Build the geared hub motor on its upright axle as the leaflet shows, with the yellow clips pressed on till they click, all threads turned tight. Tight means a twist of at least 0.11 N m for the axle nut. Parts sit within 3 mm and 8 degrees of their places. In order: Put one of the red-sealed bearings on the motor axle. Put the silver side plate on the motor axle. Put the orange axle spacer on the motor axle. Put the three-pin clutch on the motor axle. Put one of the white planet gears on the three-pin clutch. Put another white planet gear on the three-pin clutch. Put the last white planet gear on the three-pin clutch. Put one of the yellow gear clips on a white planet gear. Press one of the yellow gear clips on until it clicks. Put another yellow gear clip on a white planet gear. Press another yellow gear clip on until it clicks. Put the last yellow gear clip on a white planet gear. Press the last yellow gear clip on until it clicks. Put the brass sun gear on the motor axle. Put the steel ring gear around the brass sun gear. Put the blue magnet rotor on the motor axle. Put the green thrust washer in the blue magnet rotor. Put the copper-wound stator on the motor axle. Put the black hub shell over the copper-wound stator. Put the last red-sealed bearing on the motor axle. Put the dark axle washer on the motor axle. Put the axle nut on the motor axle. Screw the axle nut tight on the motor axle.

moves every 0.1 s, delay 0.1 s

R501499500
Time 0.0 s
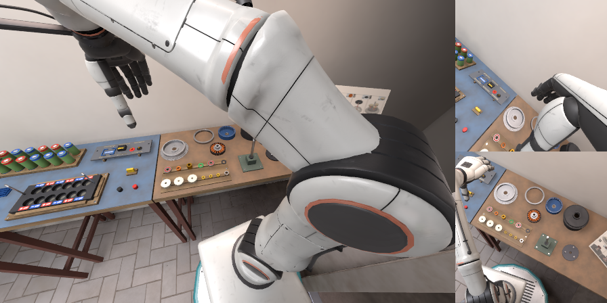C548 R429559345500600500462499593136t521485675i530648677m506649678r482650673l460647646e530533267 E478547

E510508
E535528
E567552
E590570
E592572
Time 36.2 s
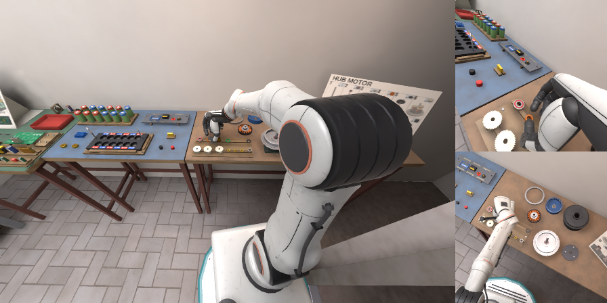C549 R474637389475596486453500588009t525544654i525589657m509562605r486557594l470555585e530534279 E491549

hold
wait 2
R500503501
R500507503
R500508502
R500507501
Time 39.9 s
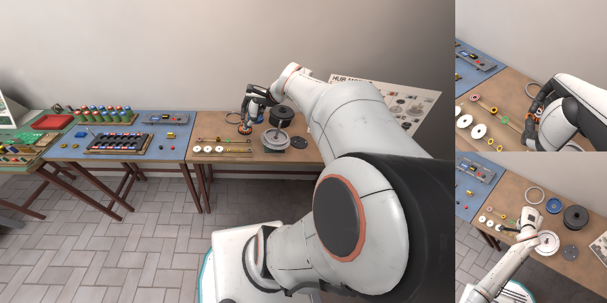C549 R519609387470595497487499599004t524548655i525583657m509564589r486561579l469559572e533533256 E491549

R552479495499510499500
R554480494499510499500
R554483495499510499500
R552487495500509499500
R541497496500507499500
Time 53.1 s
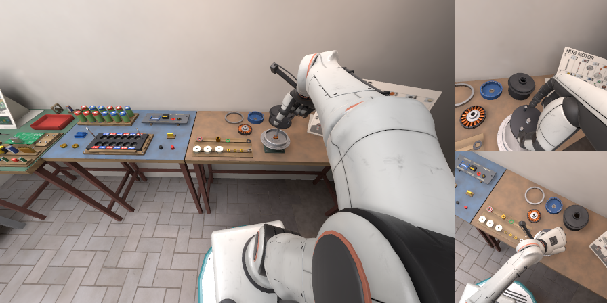C549 R557601384478596517566502575041t521525677i522610678m509564589r486561579l469559572e529535244 E491549

R500529499
R500530499
R501527499
R501522499
R500516499
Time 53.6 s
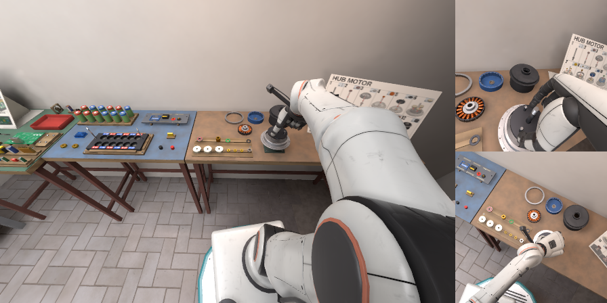C549 R557617384477596517566502575041t521525677i522610678m509564589r486561579l469559572e529534246 E491549

R500511499
R500505499
hold
hold
R500499500t503532493
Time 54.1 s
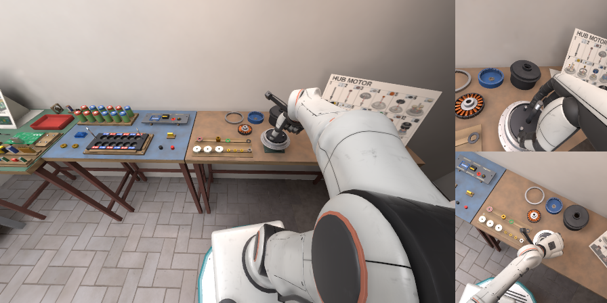C549 R557622384477596517566502575041t521525677i522610678m509564589r486561579l469559572e529534248 E491549

Rt502524495i502477496m500499504r500499502l501499502
Rt501508499i500490499m500497510r500499506l501498505
Rt501498500i499500500m500499509r500495510l501497510
Rt501496500i500501500m500499511r500497510l500498506
Rt500496500m500500508
Rr500500503l501500502
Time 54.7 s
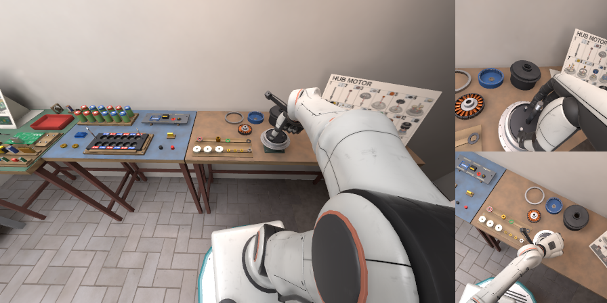C549 R557621384478596517566502575041t522524677i521610678m509562600r486557590l469556581e529534248 E491549

Rt500499500r500500502
R500499499l501500503
R500491499
R501482500l500500502
R501478501
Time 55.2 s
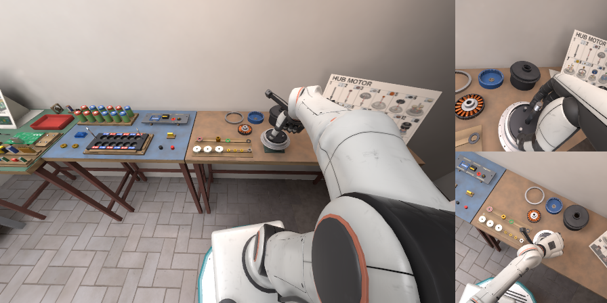C549 R557619384478596517566502575044t521521677i522611678m509562605r486557594l470556584e529534247 E491549

R500480500
R500487500
hold
R500500500
hold
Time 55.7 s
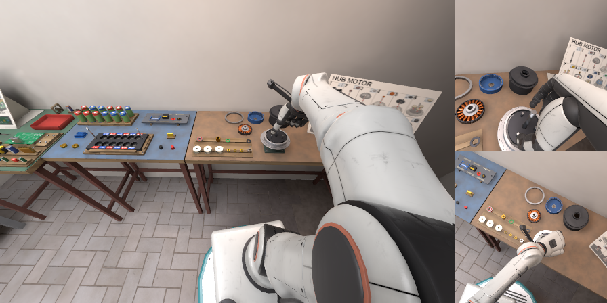C549 R557612384478596517566502575044t522521677i522611678m509562605r486557594l469556585e529534246 E491549

hold
Rt500496501i500506501
Rt499485502i499518502
Rt500473501i500525501
Rt500471498i500528497
Rt501480496
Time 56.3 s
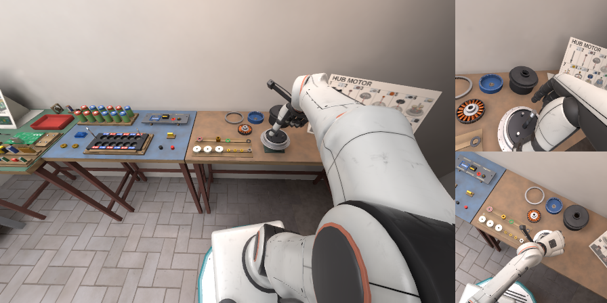C549 R557612384478596517566502575079t521498678i521636680m509562605r486557594l469556585e529534246 E491549

hold
hold
Rt500499500
hold
hold
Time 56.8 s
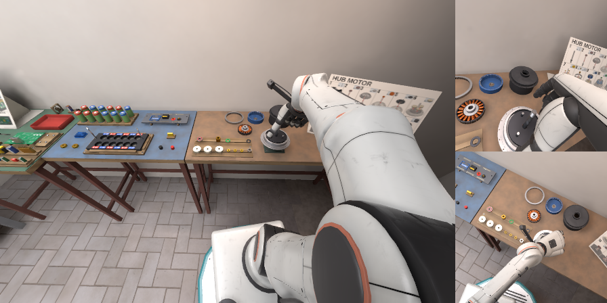C549 R557612384478596517566502575100t521484675i521648676m509562605r486557594l469556585e529534246 E491549

hold
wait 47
R500485500t500507502i500492502
R500470499t500512502i500487502
R497458497t500515501i500484501
R493455494t500511500i500489500
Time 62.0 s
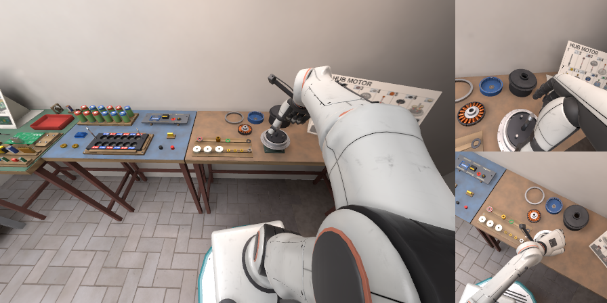C549 R557606384478596517566502575088t522491677i521639678m509562605r486557594l469556585e529534245 E491549

R488460489t499508499i500490499
R481468484t500510500i500489500
R473482481t500511500i500488500
R467493479499502500500t500511500i500487495
R461507480498504499500t500510500i500488489
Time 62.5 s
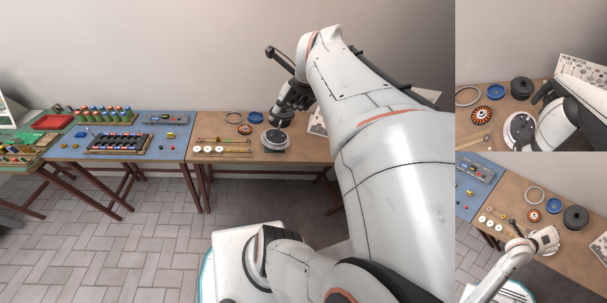C549 R549587377478596518566501575059t521510677i521619678m509562605r486557594l469556585e529537236 E491549

R456518481498505498500t500508497i502488481
R455526485497506498500t500509491i502489484
R456531488497507498500t501510482i501497491
R456535492496508497500t501507486i501497498
R458536496496507498500t500504489
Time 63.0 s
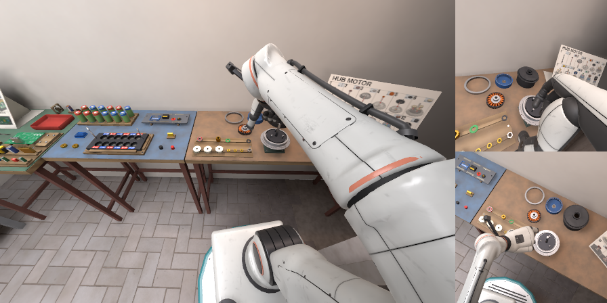C549 R527597368484597518575500567032t522527667i523599657m509562605r486557594l469556585e542539230 E491549

R459538499496507498500t500504494
R460539501497506498500t501504496
R461538504497504499500
R462540506t501500501
R464540509499500501500t500504499i500495498m500500499r500501499l501500499
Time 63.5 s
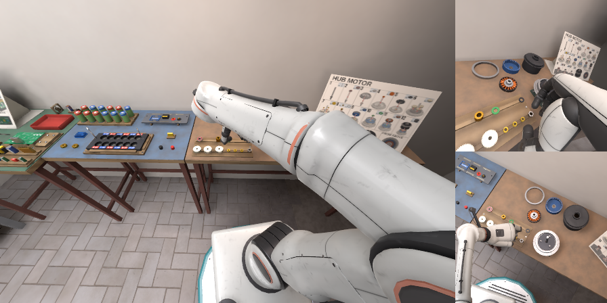C549 R505616367491598515582499557025t523534655i524597657m509562605r486557594l469556585e542534250 E491549

R467537510t500502500i499500500m499500500r500501500l501500500
R473534510i500501500
R481527509m500500501r500500501
R491514505
R498504501
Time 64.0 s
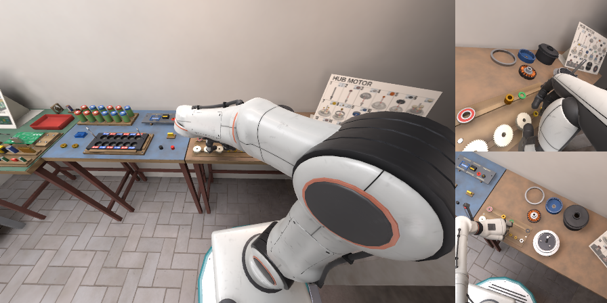C549 R489635372491599514583499556022t524536655i524597656m508562605r486557594l470556585e531532267 E491549

hold
hold
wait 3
R501500500
hold
hold
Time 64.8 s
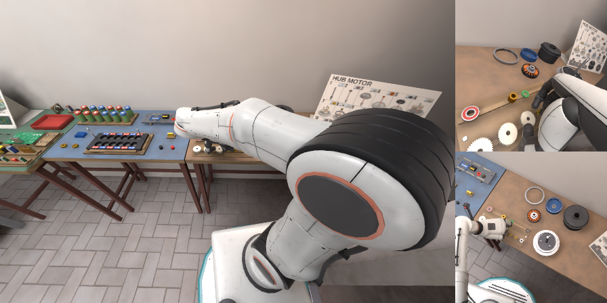C549 R488637372490599514582500557023t524536655i524597656m509562606r486557594l470556585e530532267 E491549

R501499500
hold
R501500500
R501507500500501500500
R502513500
R502510500
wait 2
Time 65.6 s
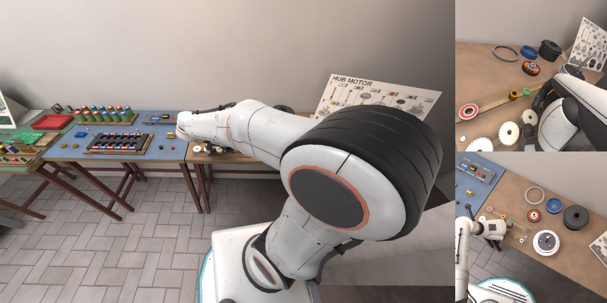C549 R489641373491599514583500556023t524536655i524597656m509562606r486557594l470556585e529533269 E491549

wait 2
Rt501506500i500495501
hold
Ri501495500
Ri501494500
Rt499498499i500497499m500500499r500500499
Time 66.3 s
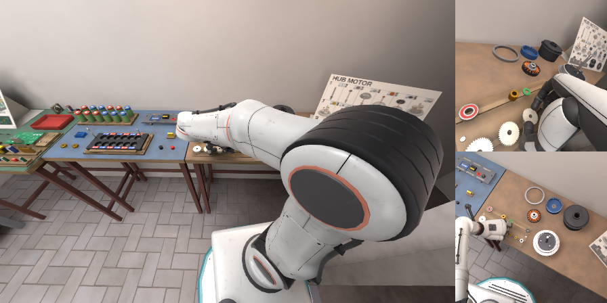C549 R489640373491599514583500556015t525541655i524593657m509562606r486557594l470556585e529533269 E491549

Rt500502498i501495498m500500496r500500497l500500497
Rt501507497i501493496m500499495r500500496l501500496
Rt501508497m500500495r500500496
Rt501508498i501494498m500500495r500500496l501501496
Rt501505499i501496499m500500496r500500496
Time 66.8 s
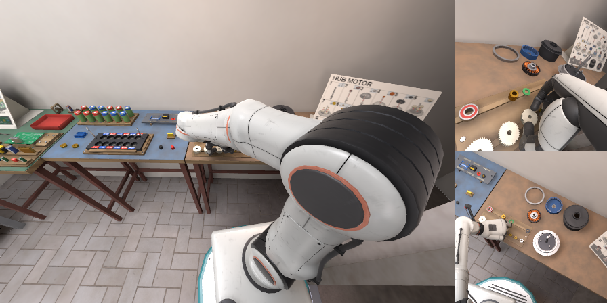C549 R489640373491599514583500556015t524539655i525590656m509561600r486557590l470556581e529533269 E491549

Rm500500496r500501496l500501497
Rm500500496r500501496l500501497
Rt501505498m500500496r499501496l500501497
R503494500500502501500m500501496r499501497l500501497
R507483500500504501500
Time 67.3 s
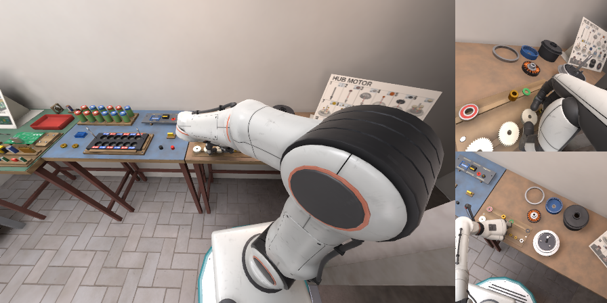C549 R489640373491599514583500556015t524540655i525591657m509562593r486558584l470558576e529533269 E491549

R516474500500509500500m500502498r500502498l500501498
R529471501500514499500
R538473502500517499500t501506498i501495498r500502498
R541477502500518500500t501507498i501494498
R540481502499518500500i501493497m500500499
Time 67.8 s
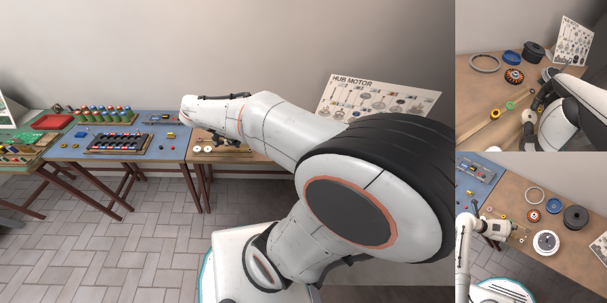C549 R500628373493598516592500538016t524540655i525591657m509564590r486560581l469559573e532532265 E491549

R542483502499519499500t501508497i501492496r499501499
R541485502500518498500t501509497i501491496
R542486503500518498500t501510496
R542488503499518499500
R542489504499519499500
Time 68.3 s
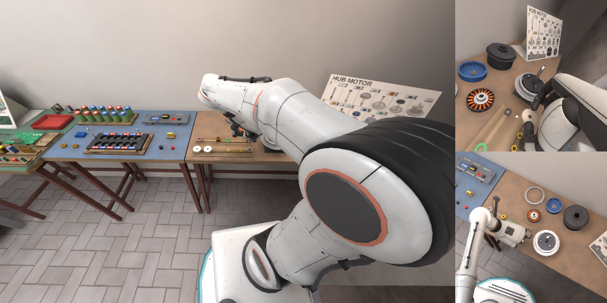C549 R522619375498598517600501506016t524540655i524591657m509564589r485561580l469559573e533532265 E491549

R545491505500519499500
R548494506500518498500
R544499507500516498500
R533506507500513499500
R521508505500509499500
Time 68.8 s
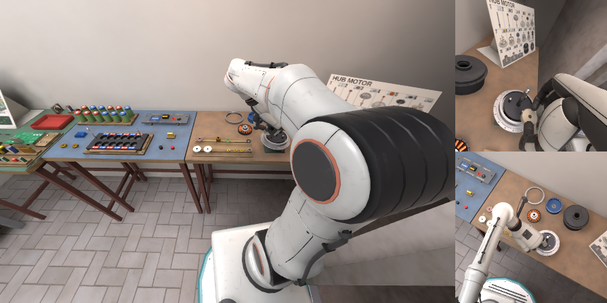C549 R546615378504599517597501474016t524540655i524591657m509564589r485561580l469559573e532533272 E491549

R509504502
hold
R500499499500500499500t501507497i501493497l500500499
Rt501504498i500495498
Rl501500500
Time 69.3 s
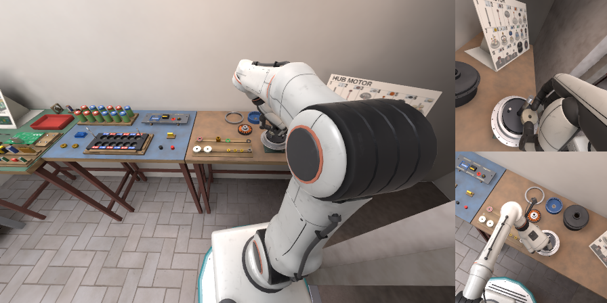C549 R551617379506599516594500466016t524540655i524591657m509564589r485561580l469559572e532533276 E491549

Rm500500501l501500501
R500503500i501496498r500500501
R498508500
R498511500
R499509499
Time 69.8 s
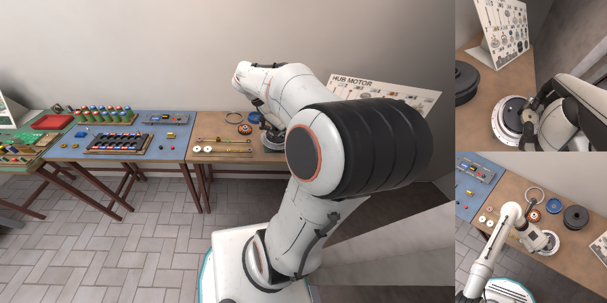C549 R551619379506599516594500466016t525540654i525591657m509564590r485561580l469559573e531533276 E491549

R500507499
R500507499
R501508500
R501508500
R501506499
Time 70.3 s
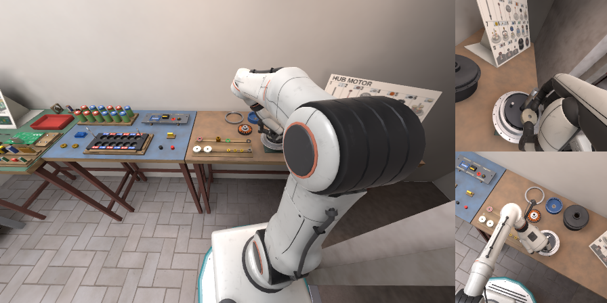C549 R551623380506599516594500466016t525540654i525591657m509564590r485561580l469559573e531534278 E491549

R500503499
hold
hold
hold
Rt500502499i500498499
Rt500499500i500499500
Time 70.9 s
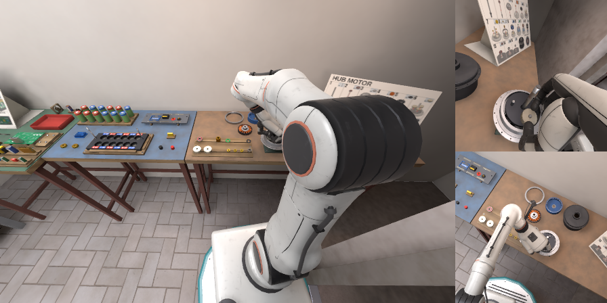C549 R551625380506599516594500466016t525540654i525591657m509564590r485561580l469559573e531534278 E491549

Ri500501500
Rt500498500i500502500
Rt500497500i500503500
Rt499496500i499506500m500499506r500497504l500500503
Rt499498500m500499508r500497505l501497507
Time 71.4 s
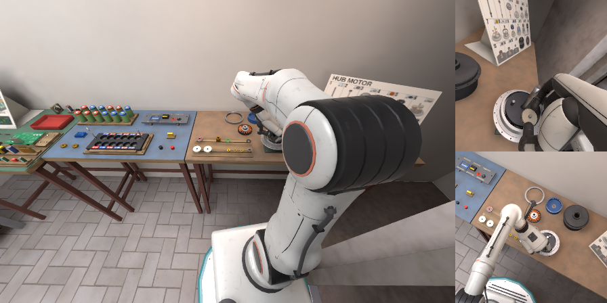C549 R551625380506599516594500466019t524538654i525593657m509564590r485561580l469559573e531534278 E491549

Rm500500509r501496506l501498504
Rm500500508r500499508l501497505
Rm500499506l501498504
R498495499500499500500m500499504r500501505l501498504
R493487499500497500500l501500503
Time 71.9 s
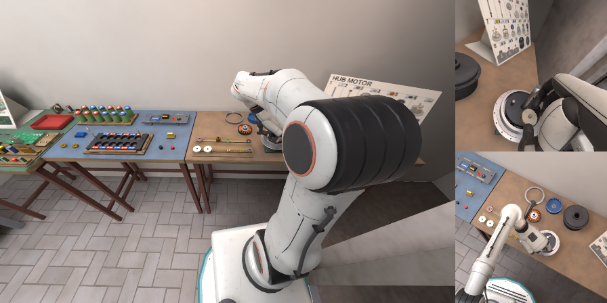C549 R551625380506599516594500466023t524535654i524597657m509562603r486557591l469555581e531534278 E491549

R481483497500492500500m500500501
R465487496500487500500
R455494495500484500500
R453499495500483500500
R452502495500482501500
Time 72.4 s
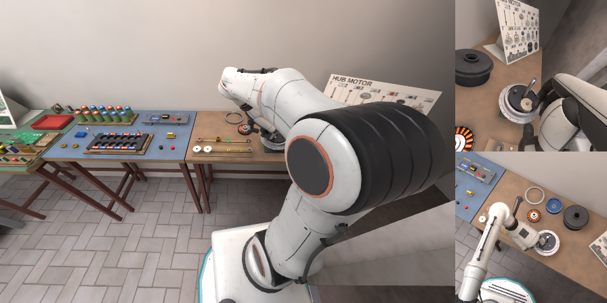C549 R537620378504599517599499483023t524535654i524598657m509562605r486557593l470555584e531533272 E491549

R455504495500482501500
R455505495500482501500l500500501
R456506495500482502500
R457507496500482502500
R456509496500481502500
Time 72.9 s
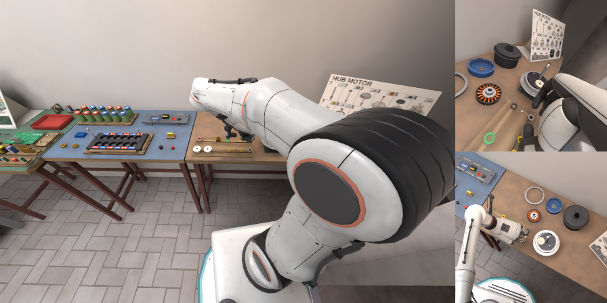C549 R511622376499599517599498517023t524535654i524598657m509562605r486557593l470555585e531532268 E491549

R456510496500481502500
R456511496500482501500
R455514496500482501500
R454518496500482502500
R463521496500484502500
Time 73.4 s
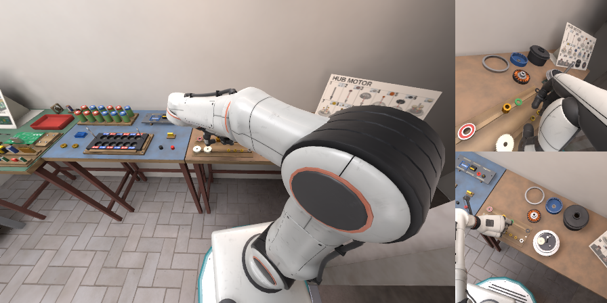C549 R486628373493599515587498549023t524535654i524598657m509562605r486557593l470555585e529533269 E491549

R475522498500488502500
R488517499500492502500
R496508499
hold
hold
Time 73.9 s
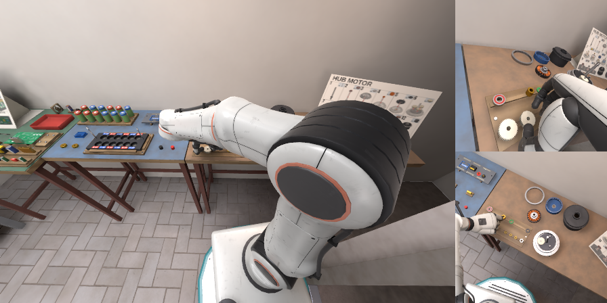C549 R474637372489599513576499565023t524535654i524598657m509562605r486557593l470555585e526533271 E491549

hold
R503504501
R504508502
R503510501
R501508500
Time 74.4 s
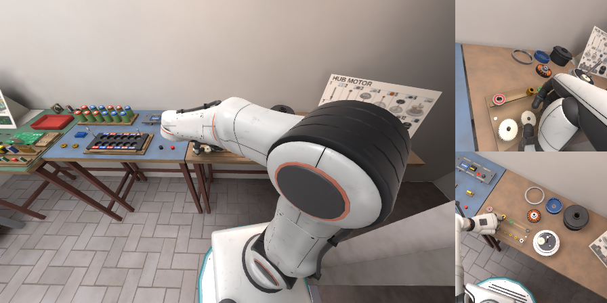C549 R475638372489598513576500565023t524535654i524598657m509562605r486557593l470555585e526533272 E491549

hold
R501500500
hold
hold
Rt501505500i501495500
hold
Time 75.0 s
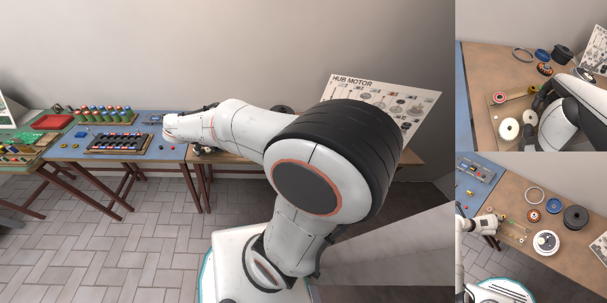C549 R475641373489598513576500565023t524536654i524597657m509562605r486557593l470555585e525533272 E491549

Ri501495500
Rt500502500i500495500
Rt500502500i500495500
Rt500500499i500497498l500501499
Rt500501499m500500497r500500497l500501497
Rt500504498i501495498m500500496r500500496l501501496
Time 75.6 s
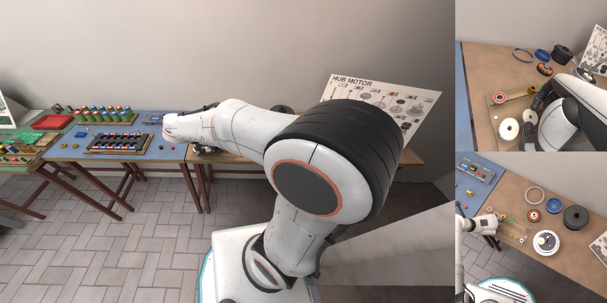C549 R475641373489598513576500565016t524539655i525591656m509562605r486557593l470556584e525533272 E491549

Rt501506499m500500495r500500496l501501496
Ri501495499m500500495r500500496l500501497
Rt501507498i501494498m500500496r500500496l500501497
Rm500500496r500501496l500501497
Rt500505498i500495498m500500496r500501496l501501497
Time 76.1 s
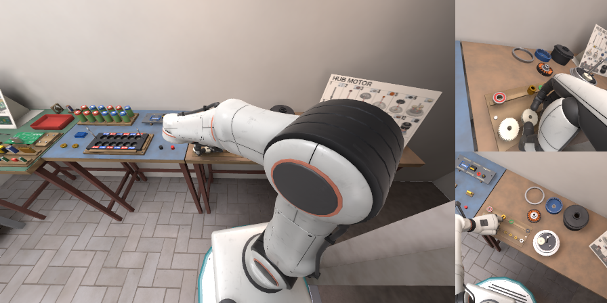C549 R475641373489598513576500565016t524539655i525591657m509562597r486557586l470557578e525533272 E491549

R503495498m500500496r499501496l500501497
R506486495m500500496r499501497l500501497
R514476491m500501497r499501497
R524469487m500502498r500502498
R533467486
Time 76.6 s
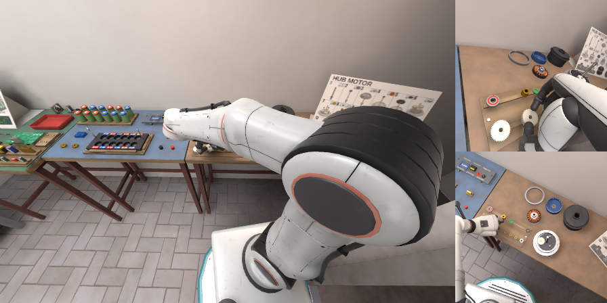C549 R479633370489598514576500565016t524539655i525591657m509563591r486559581l469559574e529533268 E491549

R539468488t501506498i501494498m500501499r500502499l500500499
R544471491t501507498
R545474493t501508497i501493497m500500499
R548476495t501509497i502492497
R550478497t501510496i502491496
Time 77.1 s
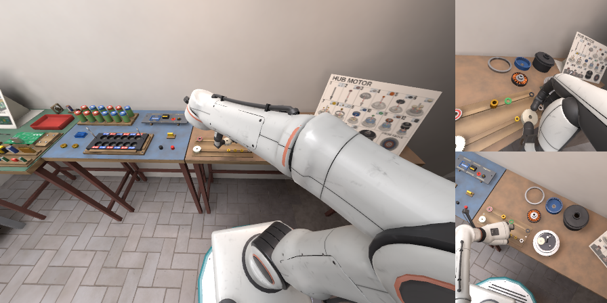C549 R501617365488598514576500565017t524539655i524591657m509564590r486561580l469559573e544534249 E491549

R550481499r500500499
R551482500
R552484502
R553486503
R554488505
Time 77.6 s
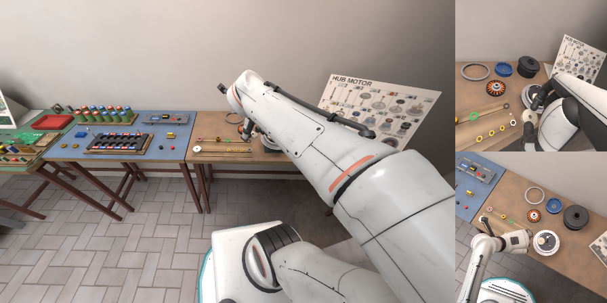C549 R528608365488598513576501565016t524540655i525591657m509564589r486561579l469559572e544538233 E491549

R552490506
R552493508
R554496510
R550502513
R544507516
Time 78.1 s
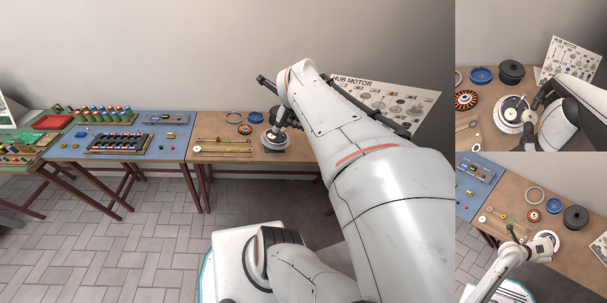C549 R557604369488598513576501565016t524540655i525591657m509564589r486561579l469559572e531538232 E491549

R531514517
R518521518
R504525517
R493525514
R490518509
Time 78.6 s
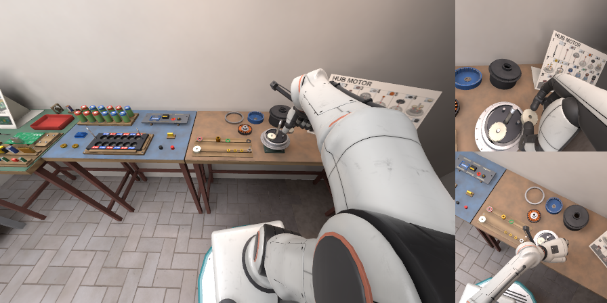C549 R567614378489599513576501565016t524540655i525591657m509564589r486561579l469559572e529535244 E491549

R495508504501500500500
R499501501
R500500500t501507497i501493497
Rt500505498i500496498
hold
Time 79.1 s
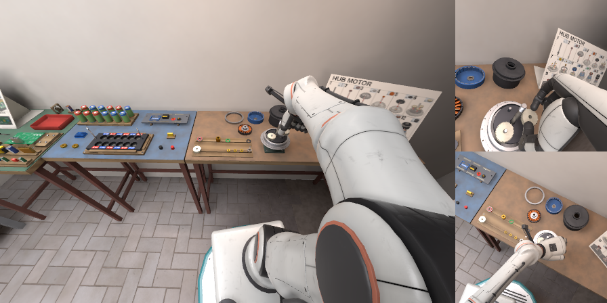C549 R565617380489598513576500565016t525540655i525591657m509564589r486561579l469559572e530534246 E491549

Rr499500500
R500503500m500500501
R499508500
R499510500
R500509500
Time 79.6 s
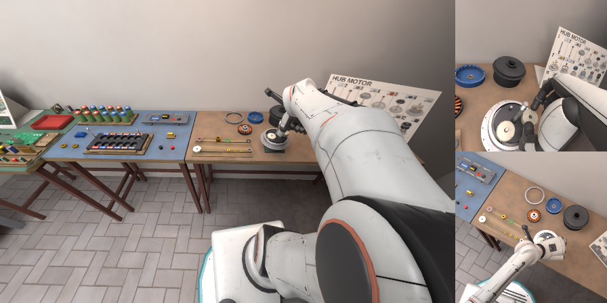C549 R565619380489598513576500565016t524540655i524591657m509564590r485561580l468559573e530534247 E491549

R500508499
R500508500
R500507500
R501508500
R501507500
